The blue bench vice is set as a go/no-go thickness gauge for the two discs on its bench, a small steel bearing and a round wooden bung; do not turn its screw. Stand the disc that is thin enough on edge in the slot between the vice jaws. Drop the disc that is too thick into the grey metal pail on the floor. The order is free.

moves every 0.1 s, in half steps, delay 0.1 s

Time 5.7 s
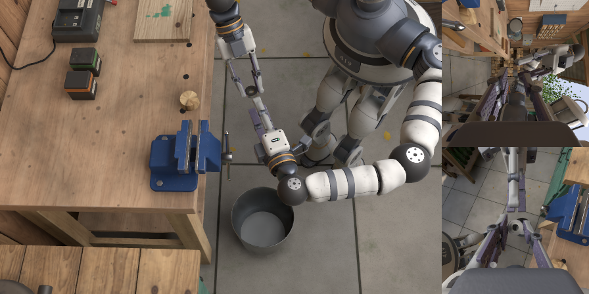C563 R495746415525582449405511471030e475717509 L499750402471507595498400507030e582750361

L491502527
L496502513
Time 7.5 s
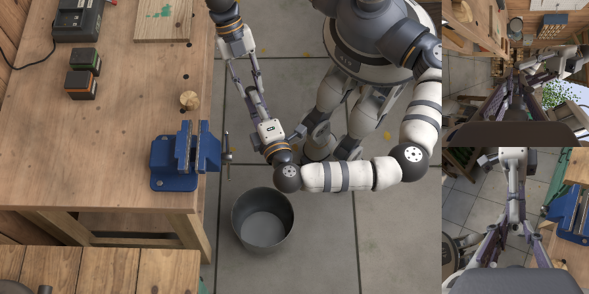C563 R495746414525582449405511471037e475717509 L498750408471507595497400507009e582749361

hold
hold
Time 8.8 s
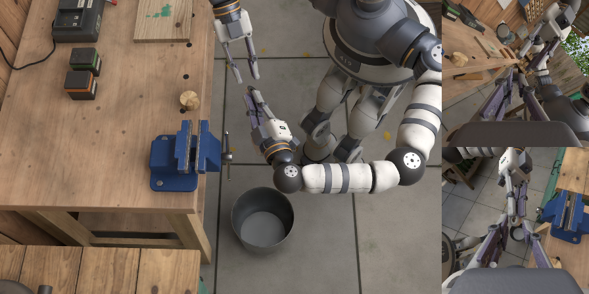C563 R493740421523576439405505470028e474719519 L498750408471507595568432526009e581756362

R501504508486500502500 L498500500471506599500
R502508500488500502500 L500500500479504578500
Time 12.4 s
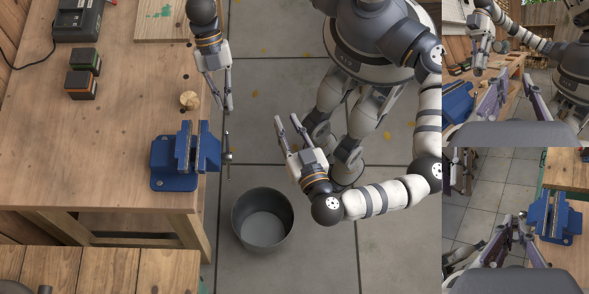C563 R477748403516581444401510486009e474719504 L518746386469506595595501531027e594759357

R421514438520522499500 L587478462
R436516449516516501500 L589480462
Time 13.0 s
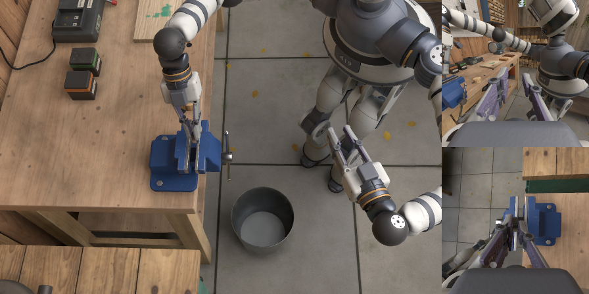C563 R459752389511589456401513502009e484721471 L547739374469506595595501531027e617756355

R495502495 L587480462
L570484471
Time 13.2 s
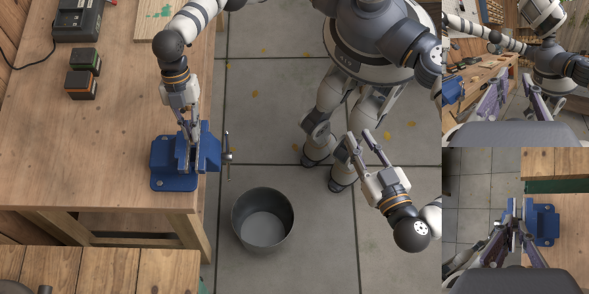C563 R458753388510589456401513503009e486722469 L557737369469506595595501531028e622755355

L535490488
hold
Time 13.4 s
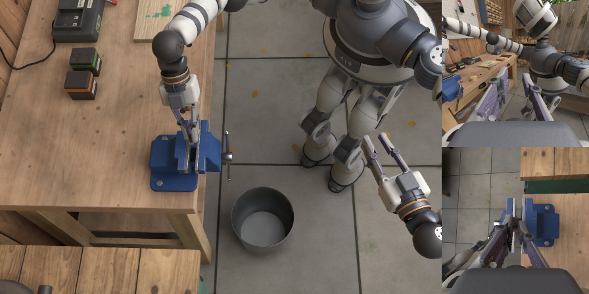C563 R458753388510589456401512503009e486723468 L563735367470506595595501531027e626755356

L500500500
L500500500500502500500
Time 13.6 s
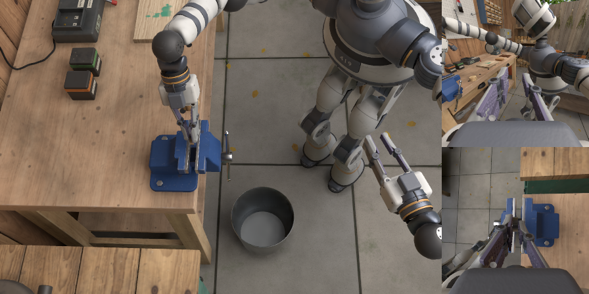C563 R458753388510589456401512503009e486722468 L563735367470506595595501530027e626755356

hold
L500500500
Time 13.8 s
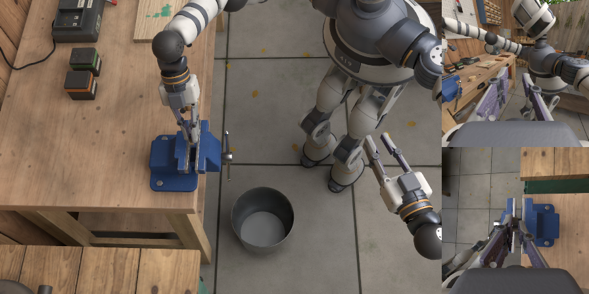C563 R458753388510589456401512503009e486722468 L563735367471506595596501529028e626755356

R498504500
R496512501500502500500
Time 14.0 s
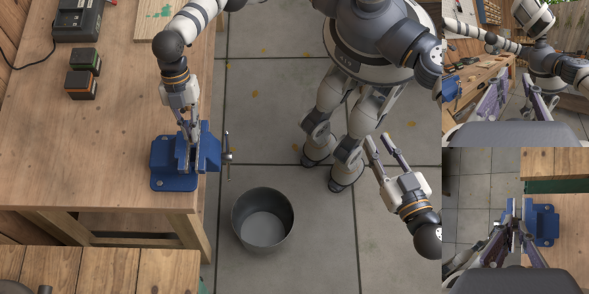C563 R458753388510589456401512503009e486722468 L563735367471506595596501529028e626755356

R493522503500504500500
R495526503500504500500
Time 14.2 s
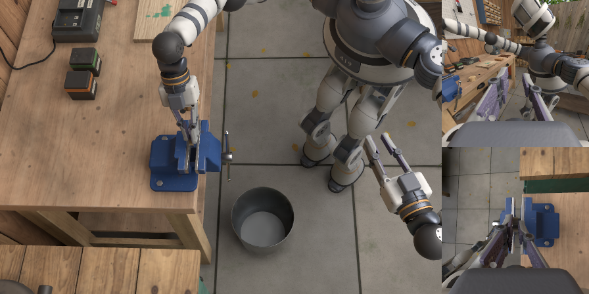C563 R458755388509589456401512504009e485723469 L563735367471506595596501529028e626755356

R500524502
R500520500
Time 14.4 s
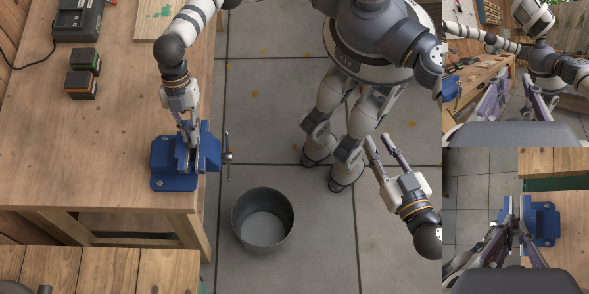C563 R457757388509589456401512505009e483723471 L563735367471506595596501529028e626755356

R502514500
R504508501
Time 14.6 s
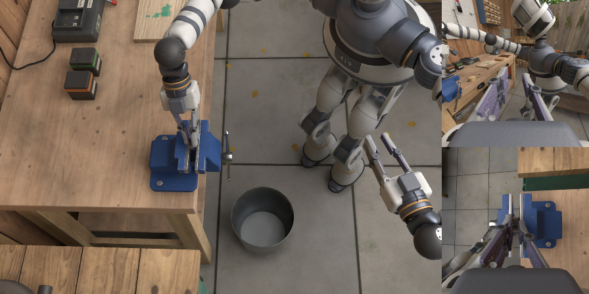C563 R457760388509589456401512505009e482724472 L563735367471506595596501529028e626755356

hold
hold
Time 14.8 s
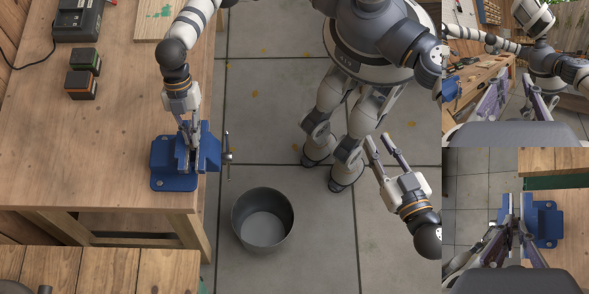C563 R458760388509589455401512505009e482724473 L563735367471506595596501529028e626755356

hold
hold
R502500500500500500515
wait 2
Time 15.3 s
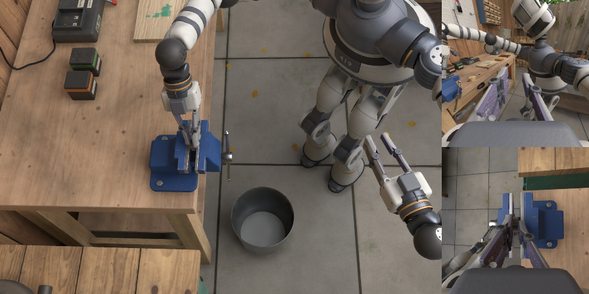C563 R458760388509589455401512505009e482724473 L563735367471506595596501529028e626755356

hold
hold
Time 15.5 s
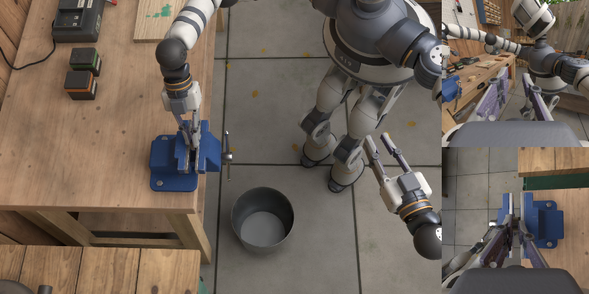C563 R458760388509589455401512505010e482724473 L563735367471506595596501529028e626755356

hold
R499484504502500502500
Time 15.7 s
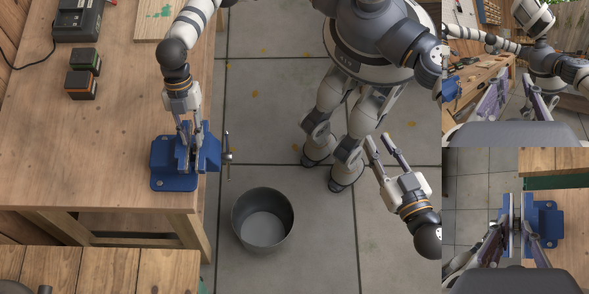C563 R458760388509589455401512505024e482724473 L563735367471506595596501529028e626755356

R500452512501500504500
R500432522501500508500e508468515
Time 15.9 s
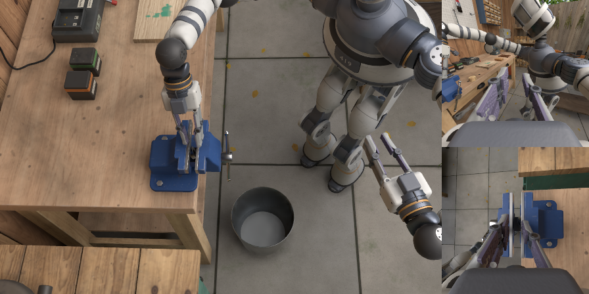C563 R458759389508589456401512505024e482723473 L563735367471506595596501529028e626755356

R502432537500500514500e498462536
R500448536502500514500e497470540
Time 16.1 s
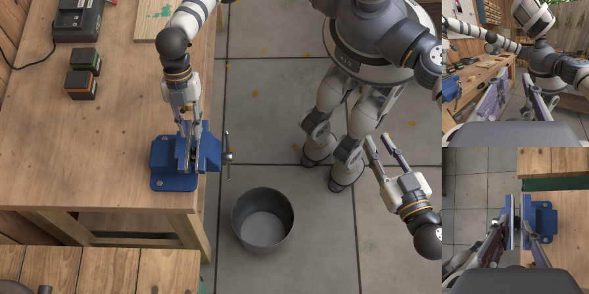C563 R458751391505590456400509505024e483719475 L563735367471506595596501529027e626755356

R500460526500500510500
R500486512501500504500
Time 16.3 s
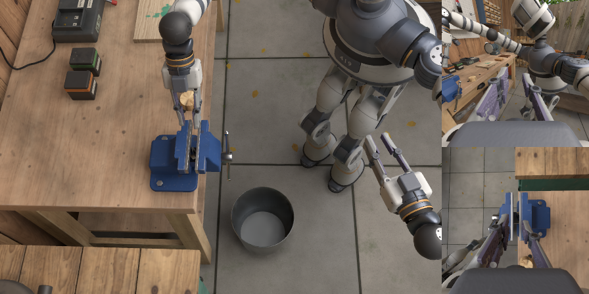C563 R458745395500590456400502505024e483716479 L563735367471506595596501529027e626754356

R499494504
hold
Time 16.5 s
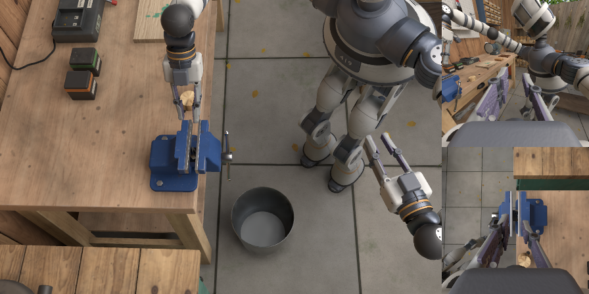C563 R458743397498590456400500505024e483715481 L563735367471506595596501529027e626754356

hold
hold
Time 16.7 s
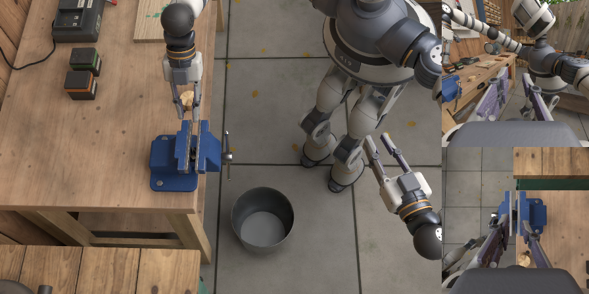C563 R458743397498590456400500505024e483714481 L563735367471506595596501529028e626754356

hold
R498516524506504499540
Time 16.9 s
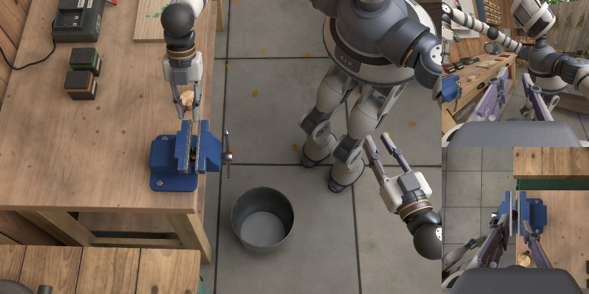C563 R458743397498590456400500505024e483714481 L563735367471506595596501529027e626754356

R494532550511510498540
R488544573515514496540
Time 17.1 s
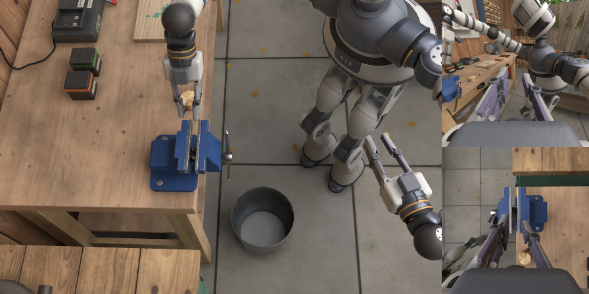C563 R458745400497591459400500507024e482714483 L563735366471506595596501529027e626754356

R488554587519514495540
R489558591521516495540
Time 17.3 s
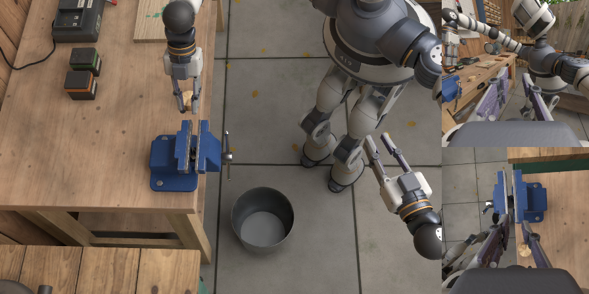C563 R456750409496593464401501513029e479714489 L563735367471506595596501529027e626754356

R489558591523516496540
R487558593523516494528
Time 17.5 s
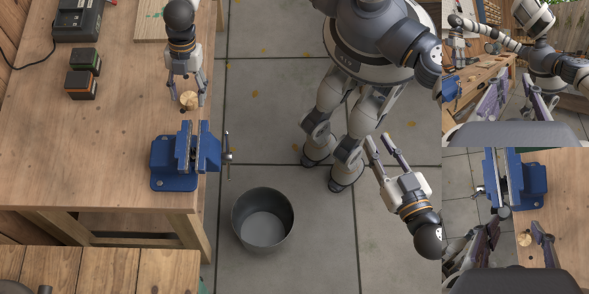C563 R455757419495596472402501519065e477715497 L563735367471506595596501529027e626754356

R487560593523516494500e484520550
R486564583521518493500
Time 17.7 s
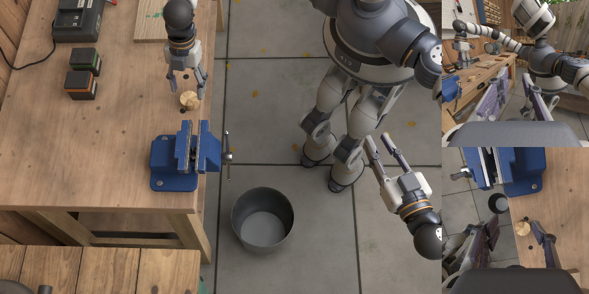C563 R454763429496598480403501525067e476715503 L563735367471506595596501529027e626754356

R488564563519516495500
R490554533515510496500
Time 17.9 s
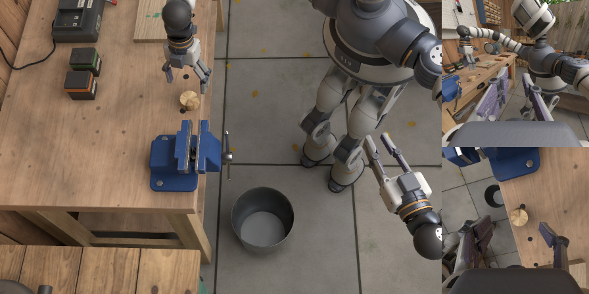C563 R452770437497599487405501532090e474718508 L563735367471506595596501529027e626755356

R493546505511506498500
R493532491
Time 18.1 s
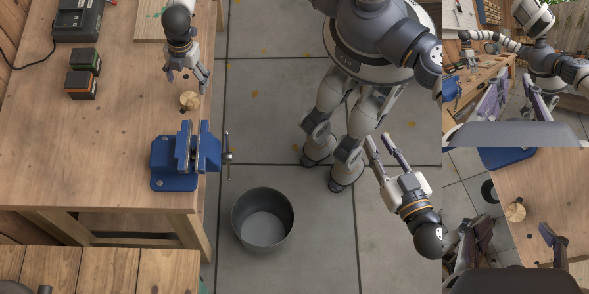C563 R451776440498600491406501535090e473720509 L563735367471506595596501529027e626754356

R495520491
R499510496502500500500
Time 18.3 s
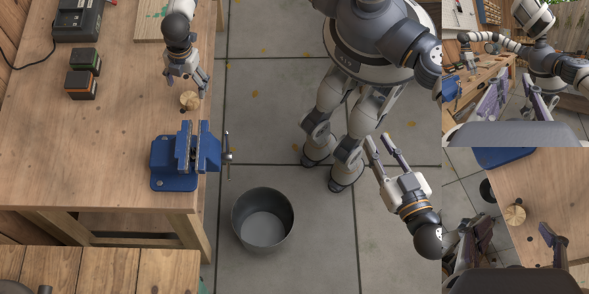C563 R450779438498600493406500535090e473721507 L563735367471506595596501529027e626755356

hold
R500500498
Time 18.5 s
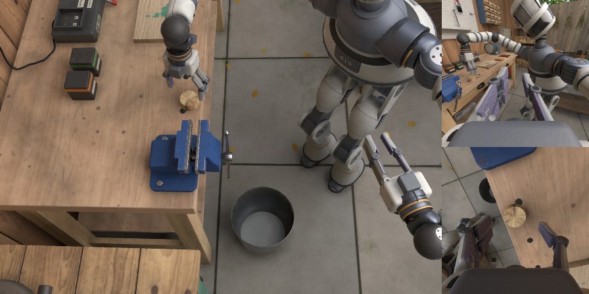C563 R450780438498600494406500535090e472721506 L563735367471506595596501529027e626754356

hold
hold
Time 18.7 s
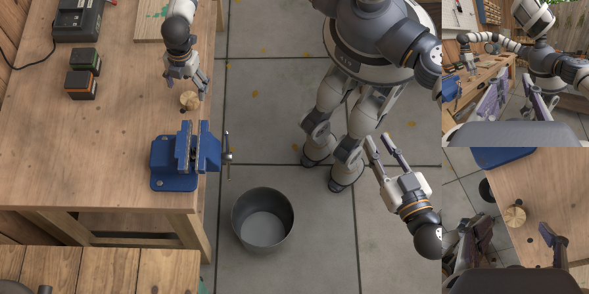C563 R450780438498600494407500535090e472721506 L563735367471506595596501529027e626754356

R500520498498500500496
R501538496
R499544496500502500500
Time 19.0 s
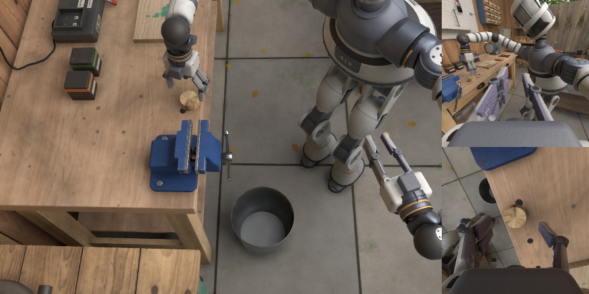C563 R451781438498600493406500535090e472722506 L563735367471506595596501529027e626754356

R498540498e492518501
R500534498e493520503
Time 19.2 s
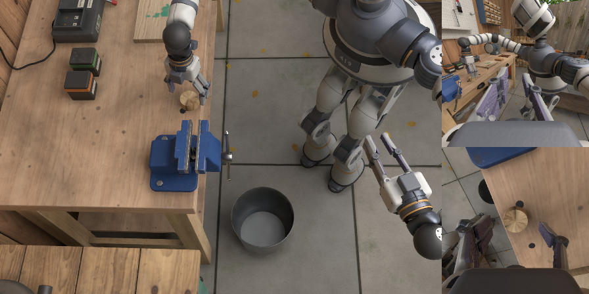C563 R450786437498600493407500536090e471723505 L563735367471506595596501529027e626755356

R500528498
R500516498
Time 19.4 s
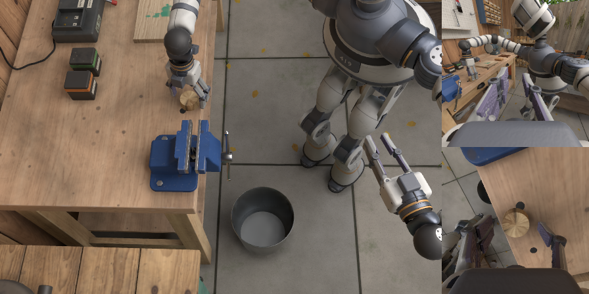C563 R450790437498600494407500536086e470726505 L563735367471506595596501529027e626755356

hold
hold
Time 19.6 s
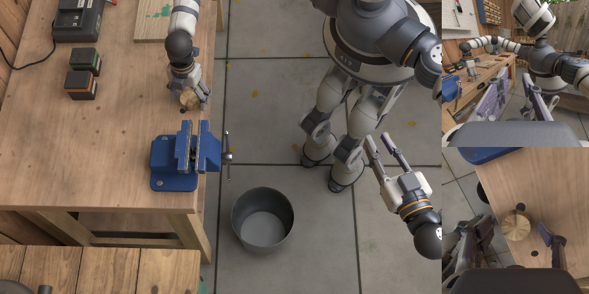C563 R450792437498600494407500536086e470726505 L563735367471506595596501529027e626754356

R500498500500500500460
R500500500500500500460
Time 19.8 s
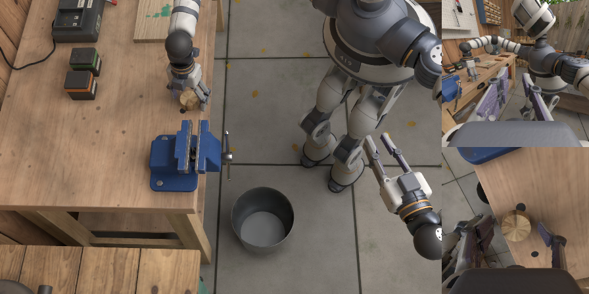C563 R450792437498600494407500536086e470726505 L563735367471506595596501529027e626754356

R498500500500500500460
hold
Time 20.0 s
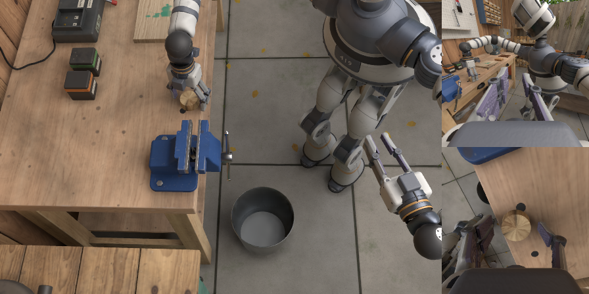C563 R450792437498600494407500536086e470726505 L563735367471506595596501529027e626754356

R500500500500500500460
R500500500500500500460
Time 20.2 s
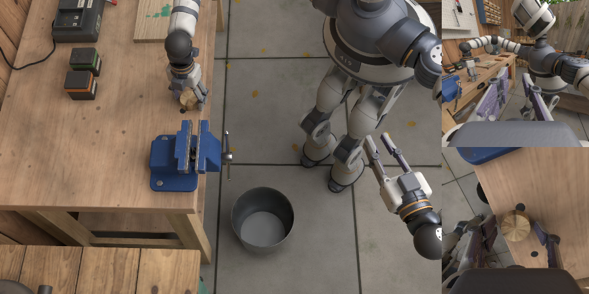C563 R450792437498600494407500536062e470726505 L563735367471506595596501529027e626754356

R500500500500500500490
R500500500500500500490
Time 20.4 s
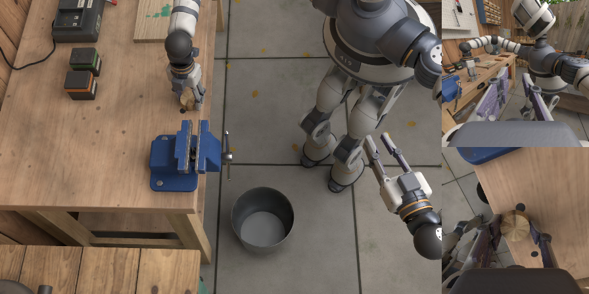C563 R450792437498600494407500536054e470726505 L563735367471506595596501529027e626754356

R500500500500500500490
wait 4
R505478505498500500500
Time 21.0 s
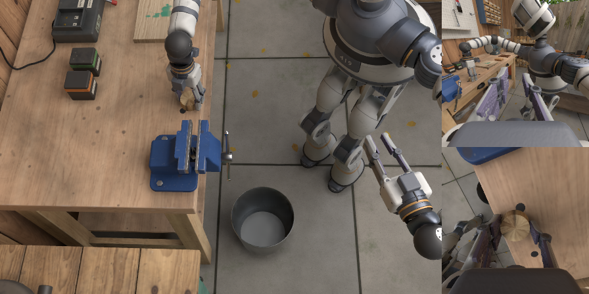C563 R450792437498600494407500536054e470726505 L563735367471506595596501529027e626754356

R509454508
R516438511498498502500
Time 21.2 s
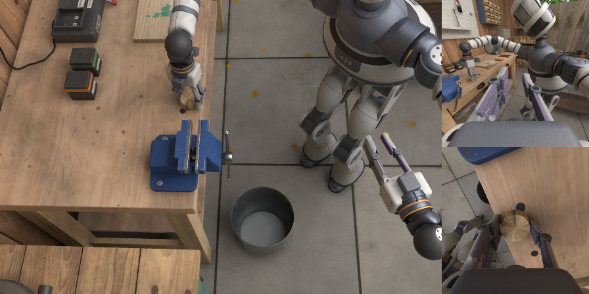C563 R451791437498600493407500536054e470725506 L563735366471506595596501529027e626754356

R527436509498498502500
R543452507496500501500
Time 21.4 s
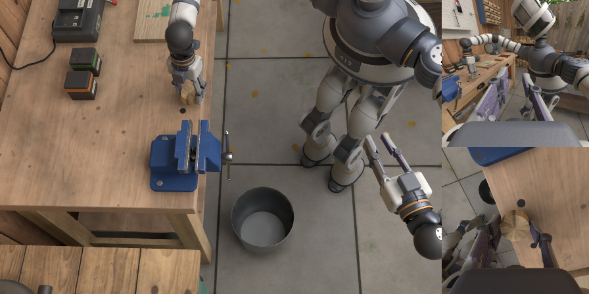C563 R452784438497600492407500536055e472723508 L563735367471506595596501529027e626754356

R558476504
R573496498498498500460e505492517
